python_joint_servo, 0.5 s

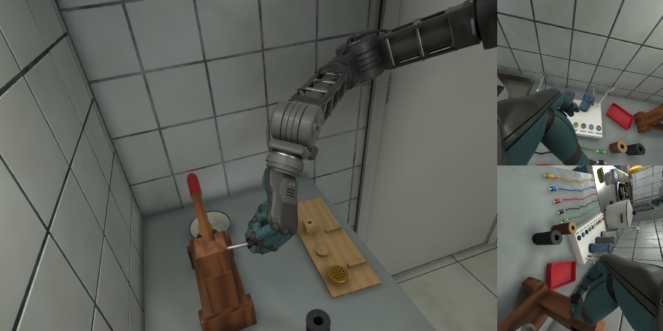R joints 58 48 -67 97 64 -48 -63, 633 -181 224, 66 -19 -73, 0 97 -25, 5, tips 18 32 124, 16 60 125, 7 44 63, -10 42 56. L joints 34 50 -13 114 69 -90 71, 525 249 382, -10 -67 -74, -88 -29 38, 96, tips 15 12 123, 21 -106 124, 4 -106 125, -13 -107 122. Torso joints 534. Base. Camera 713 205 648, -19 -81 -55, -95 29 -10
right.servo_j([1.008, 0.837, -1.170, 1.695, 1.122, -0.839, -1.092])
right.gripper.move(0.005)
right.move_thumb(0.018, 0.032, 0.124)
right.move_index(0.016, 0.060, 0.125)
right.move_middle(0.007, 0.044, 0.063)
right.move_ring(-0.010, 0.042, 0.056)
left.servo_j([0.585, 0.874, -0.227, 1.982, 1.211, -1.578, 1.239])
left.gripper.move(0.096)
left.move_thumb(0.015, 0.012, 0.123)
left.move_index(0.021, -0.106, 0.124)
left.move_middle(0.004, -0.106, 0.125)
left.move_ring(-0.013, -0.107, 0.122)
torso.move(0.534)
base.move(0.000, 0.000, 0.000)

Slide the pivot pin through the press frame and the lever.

right.servo_j([1.021, 0.810, -1.167, 1.644, 1.139, -0.838, -1.126])
right.gripper.move(0.000)
right.move_thumb(0.017, 0.048, 0.118)
right.move_index(0.018, 0.046, 0.120)
left.servo_j([0.590, 0.873, -0.229, 1.978, 1.210, -1.579, 1.238])
